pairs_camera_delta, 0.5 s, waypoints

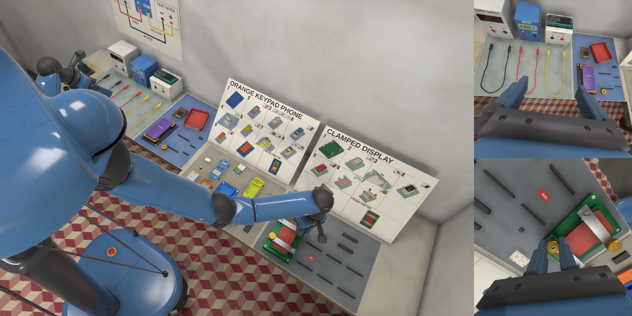R 242 263 1102, -7 60 80, -93 25 -28, 25. L -552 -285 1221, 35 7 94, 78 54 -33, 94. Base. Camera 1879, 8 -60 -80

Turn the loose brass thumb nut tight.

R: position x=+0 y=+0 z=+0 rotation rx=-5.2 ry=+39.2 rz=+52.7 grip=-13 | base forward=+0 left=+0 turn_left=+0.0
